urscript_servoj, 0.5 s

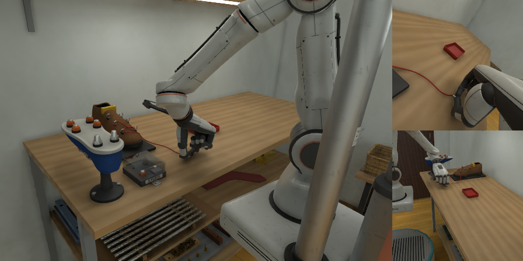R joints -36 6 130 -61 74 112, 440 106 0, 1 0 -100, 32 -95 1, 0, tips 24 55 154, 26 76 156, 9 63 92, -14 60 82, -31 58 74. Torso joints 390. Base. Camera -253 597 445, 75 -55 -37, -58 -82 4
servoj([-0.6207, 0.0990, 2.2743, -1.0719, 1.2961, 1.9506])
rq_move(255)
set_thumb([0.024, 0.055, 0.154])
set_index([0.026, 0.076, 0.156])
set_middle([0.009, 0.063, 0.092])
set_ring([-0.014, 0.060, 0.082])
set_little([-0.031, 0.058, 0.074])
set_torso([0.390])
set_base([0.000, 0.000, 0.0000])

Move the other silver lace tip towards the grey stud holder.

servoj([-0.6225, 0.0956, 2.2913, -1.0644, 1.2837, 1.9566])
set_thumb([0.024, 0.058, 0.153])
set_index([0.026, 0.074, 0.155])
set_middle([0.009, 0.063, 0.091])
set_ring([-0.014, 0.059, 0.082])
